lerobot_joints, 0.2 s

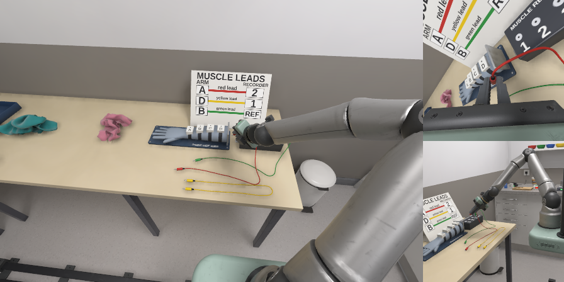R joints 47 38 62 126 35 -15 -10, 585 106 159, 66 36 -66, -28 -70 -66, 11. Torso joints 506. Base. Head 6 47. Camera 12 158 717, 68 7 -73, 10 -99 0
{"j1.pos": 46.9, "j2.pos": 38.5, "j3.pos": 61.5, "j4.pos": 126.2, "j5.pos": 34.7, "j6.pos": -14.5, "j7.pos": -9.8, "grip.pos": 10, "t1.pos": 505.8, "forward.pos": 0.0, "left.pos": 0.0, "turn_left.pos": 0.0, "pan.pos": 5.8, "tilt.pos": 47.0}

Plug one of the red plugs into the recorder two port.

{"j1.pos": 42.6, "j2.pos": 34.1, "j3.pos": 55.3, "j4.pos": 125.0, "j5.pos": 34.9, "j6.pos": -15.0, "j7.pos": -13.3, "grip.pos": 0, "t1.pos": 505.9, "forward.pos": 0.0, "left.pos": 0.2, "turn_left.pos": 0.0, "pan.pos": 5.8, "tilt.pos": 47.0}
